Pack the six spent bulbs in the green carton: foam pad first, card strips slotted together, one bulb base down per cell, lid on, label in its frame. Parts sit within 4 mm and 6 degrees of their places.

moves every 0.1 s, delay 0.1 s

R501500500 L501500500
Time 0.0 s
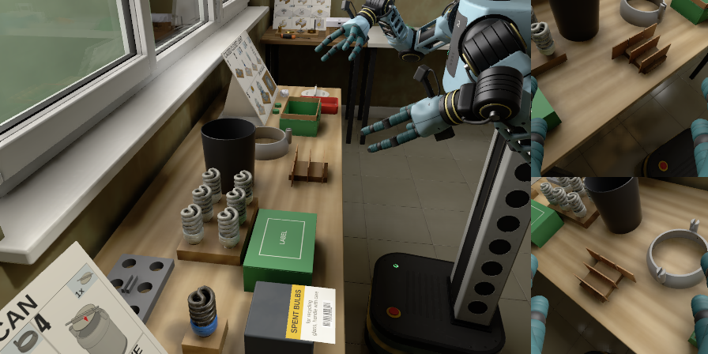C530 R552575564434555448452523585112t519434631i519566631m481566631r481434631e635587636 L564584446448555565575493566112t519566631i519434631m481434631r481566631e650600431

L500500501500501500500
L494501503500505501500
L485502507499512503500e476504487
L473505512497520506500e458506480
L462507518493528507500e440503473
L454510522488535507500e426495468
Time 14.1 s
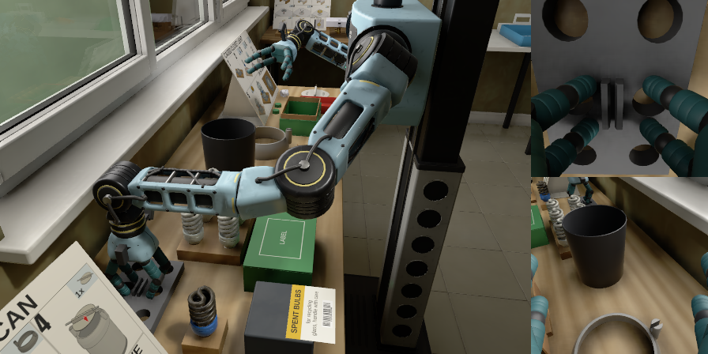C530 R502588567447531421417500556112t519434631i519566631m481566631r481434631e600600594 L441644396500600500599500485032t519524631i519476631m481476631r481524631e517583389

hold
Lt500495500
Lt500495500i500505500m500505500r500495500
Lt500495500i500505500m500505500r500495500
Lt500495500
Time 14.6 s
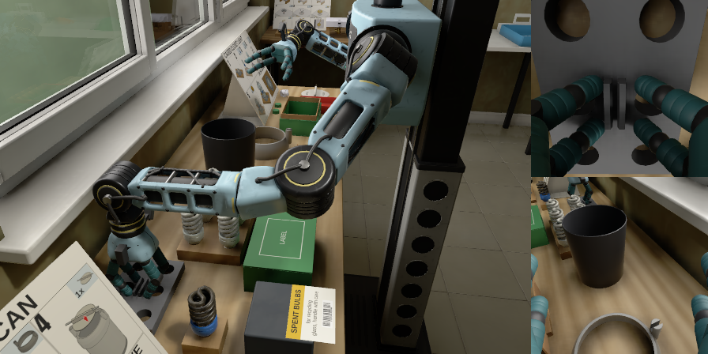C530 R501588567447531421417500556112t519434631i519566631m481566631r481434631e600600594 L441644396500600500599500485020t519517631i519482631m481482631r481518631e517583389

L501499501t500495500i500505500m500505500r500495500
Lt500495500i500505500m500505500r500495500
Lt500499500i500499500m500499500
Lt500496498i500506498m500505498r500496498
Lt500490496i500515494m500514494r500487495
Lt500485493i500523489m500523489r500480490
Lt500485493i500524489m500523489r500479490
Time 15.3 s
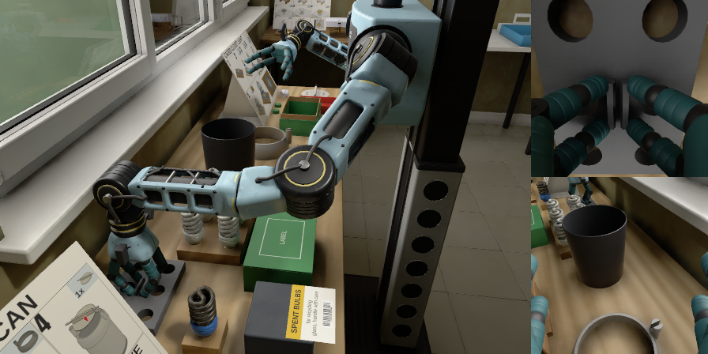C530 R501588567447531421417500556112t519434631i519566631m481566631r481434631e600600594 L441644396500600500599500485011t519512631i519485631m481485631r481513631e517583389

Li500523489
Lr500480490
hold
L501492500
L501481500
L501465499
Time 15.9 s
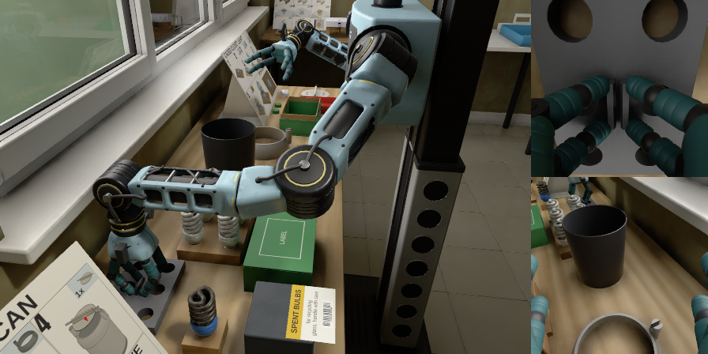C530 R501588567447531421417500556112t519434631i519566631m481566631r481434631e600600594 L441643396500600500599500485010t519512631i519486631m481486631r481512631e517582389

L503450499
L506440499
L509435499
L514435498
L522438497
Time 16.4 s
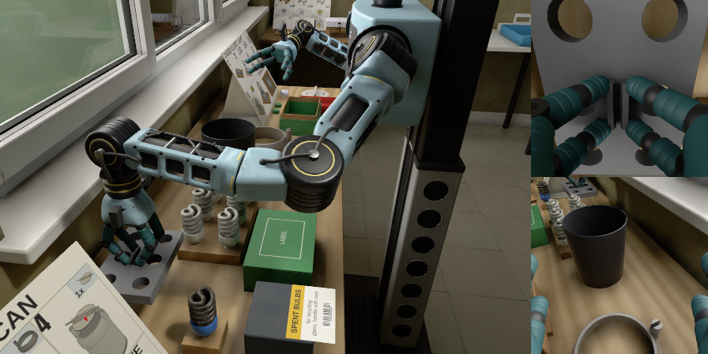C530 R501588567447530421417500556112t519434631i519566631m481566631r481434631e600600594 L442621396500600500599500485010t519512631i519486631m481486631r481512631e518577385

L528452496
L530474495
L524491496
L515499498
hold
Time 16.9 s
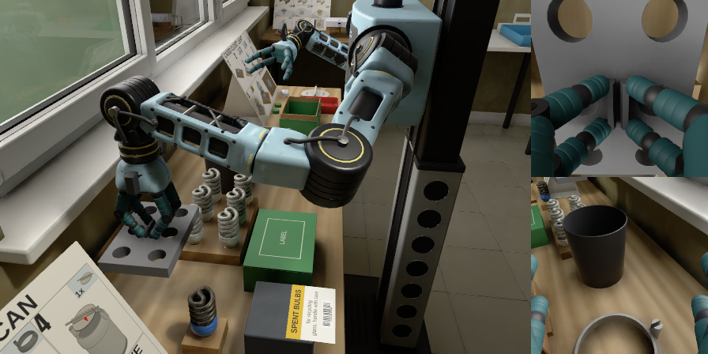C530 R502588567447530421417500556112t519434631i519566631m481566631r481434631e599600594 L452607394500600500599500485010t519512631i519486631m481486631r481512631e524569378

hold
hold
hold
hold
hold
B499498500
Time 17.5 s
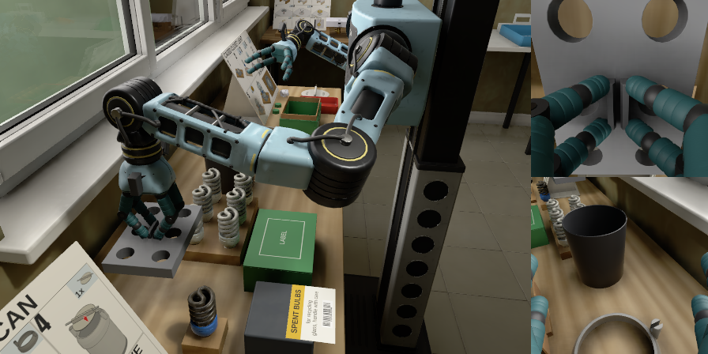C530 R502588567447531421417500556112t519434631i519566631m481566631r481434631e599600594 L453607394500600500599500485010t519512631i519486631m481486631r481512631e526568377

B496493500
B491485500
B486477500
B482470500
B478464500
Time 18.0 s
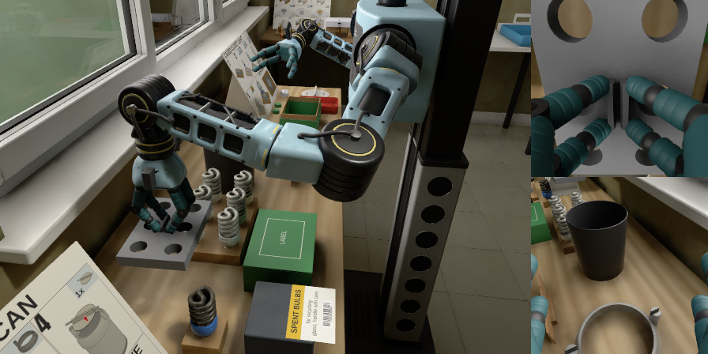C530 R507588573447531421417500556112t519434631i519566631m481566631r481434631e604600599 L458608401500600500599500485010t519512631i519486631m481486631r481512631e530568382

B474458500
B471452500
B469448500
B466445500
B465442500
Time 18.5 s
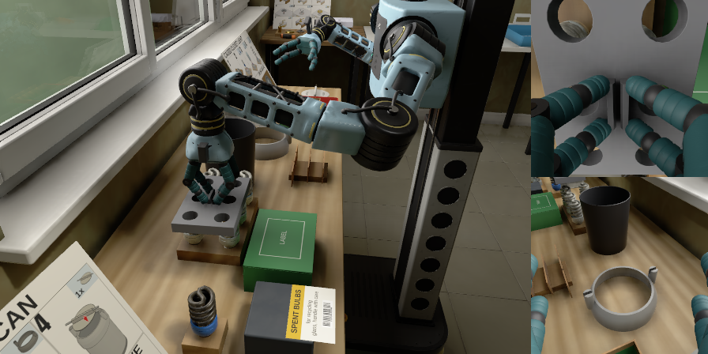C530 R528588599447531421417500556112t519434631i519566631m481566631r481434631e627600626 L480607427500600500599500485010t519512631i519486631m481486631r481512631e553568409

B464441500
B464441500
B464441500
B466443500
B468446500
